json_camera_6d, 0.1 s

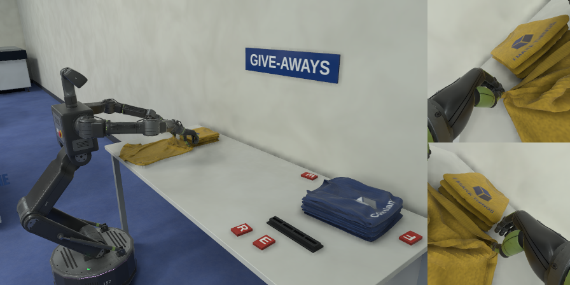R -150 6 2328, 21 85 49, 68 -49 55, 24, tips 15 27 124, 21 66 125, 4 66 125, -13 66 122, -28 68 109. L -294 -57 2553, 26 88 39, -89 38 -25, 0, tips 16 -53 119, 22 -56 126, 3 -54 125, -13 -49 121, -28 -51 109. Base. Camera 828, -3 -94 -34
{"right": {"position": [-0.150, 0.006, 2.328], "rotation": [-0.704, -0.219, 0.676, 0.679, -0.487, 0.549], "gripper": 0.024, "thumb": [0.015, 0.027, 0.124], "index": [0.021, 0.066, 0.125], "middle": [0.004, 0.066, 0.125], "ring": [-0.013, 0.066, 0.122], "little": [-0.028, 0.068, 0.109]}, "left": {"position": [-0.294, -0.057, 2.553], "rotation": [0.372, 0.285, -0.884, -0.891, 0.378, -0.253], "gripper": 0.000, "thumb": [0.016, -0.053, 0.119], "index": [0.022, -0.056, 0.126], "middle": [0.003, -0.054, 0.125], "ring": [-0.013, -0.049, 0.121], "little": [-0.028, -0.051, 0.109]}, "base": [0.000, 0.000, 0.000]}

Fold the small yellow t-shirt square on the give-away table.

{"right": {"position": [-0.148, -0.006, 2.314], "rotation": [-0.751, -0.193, 0.631, 0.639, -0.454, 0.621], "gripper": 0.025, "thumb": [0.015, 0.027, 0.125], "index": [0.021, 0.067, 0.125], "middle": [0.004, 0.066, 0.125], "ring": [-0.013, 0.067, 0.122], "little": [-0.028, 0.070, 0.109]}, "left": {"position": [-0.294, -0.057, 2.553], "rotation": [0.372, 0.285, -0.884, -0.891, 0.378, -0.253], "gripper": 0.000, "thumb": [0.021, -0.081, 0.100], "index": [0.019, -0.030, 0.113], "middle": [0.004, -0.044, 0.118], "ring": [-0.013, -0.049, 0.121], "little": [-0.028, -0.051, 0.109]}, "base": [0.000, 0.000, 0.000]}
